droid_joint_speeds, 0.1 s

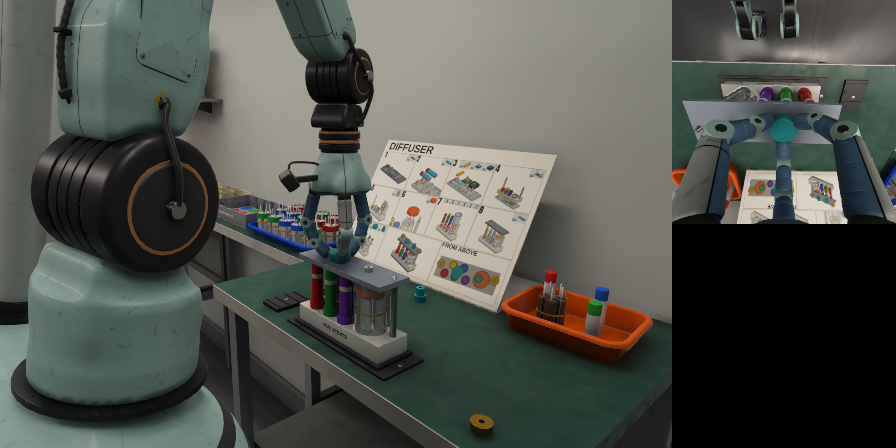R joints -15 -1 134 -5 39 -41, 285 79 139, -1 -1 -100, 51 86 -1, 27, tips 0 -22 146, 18 10 145, -20 11 145. Torso joints 232. Base. Camera -169 -441 360, 63 73 -25, 76 -65 0

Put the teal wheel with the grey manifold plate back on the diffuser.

[0.00, -0.04, 0.00, 0.00, 0.04, 0.00, 0.91, 0.000, 0.000, 0.000, 0.000, 0.000, 0.000, 0.000, 0.000, 0.000, 0.000, 0.000, 0.000, 0.00]
